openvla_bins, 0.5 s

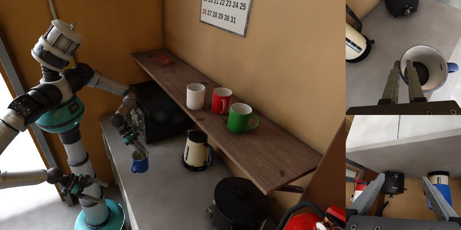R -322 364 1008, 79 47 40, -8 -57 82, 80. L -147 208 1143, 60 78 19, -44 52 -73, 13. Camera 1055, 0 -82 -57

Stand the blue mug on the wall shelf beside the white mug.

128 128 128 128 128 128 255 162 55 81 127 112 116 0
